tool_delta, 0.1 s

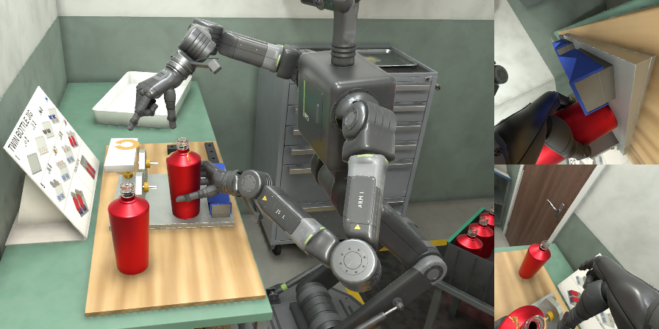R -204 476 1096, -16 98 -13, -74 -21 -64, 72, tips 15 -12 123, 15 106 124, 6 44 74, -10 40 66, -22 39 59. L -138 665 1115, -95 30 -8, 7 -3 -100, 69, tips 14 -4 125, 21 -90 128, 4 -86 126, -13 -89 122, -28 -102 104. Base. Camera 762, 2 46 89, 100 -5 0

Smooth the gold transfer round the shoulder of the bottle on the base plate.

R503499500500500500501t500500500i500500500m500500500r500500500l500500500 L499500500500500500485t499450491i499522500m500522494r500507500l499501501 B500500500
